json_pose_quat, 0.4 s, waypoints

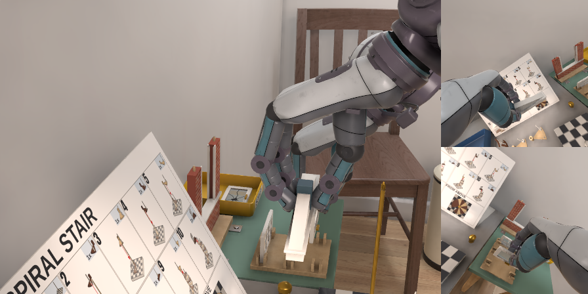R 579 -55 858, 5 0 -100, 100 -4 5, 1, tips 21 47 153, 33 68 155, 9 68 154. L 584 256 1019, 7 -1 -100, -100 4 -7, 11, tips 22 -42 153, 34 -73 154, 9 -74 155. Camera 555 933 1336, 17 -91 -37, -98 -19 1
{"right": {"position": [0.579, -0.055, 0.858], "rotation": [0.015, 0.719, 0.694, 0.017], "gripper": 0.001, "thumb": [0.021, 0.047, 0.153], "index": [0.033, 0.068, 0.155], "middle": [0.009, 0.068, 0.154]}, "left": {"position": [0.584, 0.256, 1.019], "rotation": [0.024, -0.692, 0.721, -0.027], "gripper": 0.011, "thumb": [0.022, -0.042, 0.153], "index": [0.034, -0.073, 0.154], "middle": [0.009, -0.074, 0.155]}}

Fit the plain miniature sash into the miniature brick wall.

{"right": {"position": [0.642, -0.058, 0.935], "rotation": [0.027, 0.719, 0.695, 0.005], "gripper": 0.000, "thumb": [0.023, 0.060, 0.149], "index": [0.032, 0.061, 0.152], "middle": [0.008, 0.062, 0.151]}, "left": {"position": [0.584, 0.256, 1.018], "gripper": 0.000, "thumb": [0.023, -0.056, 0.148], "index": [0.032, -0.066, 0.152], "middle": [0.008, -0.066, 0.151]}}
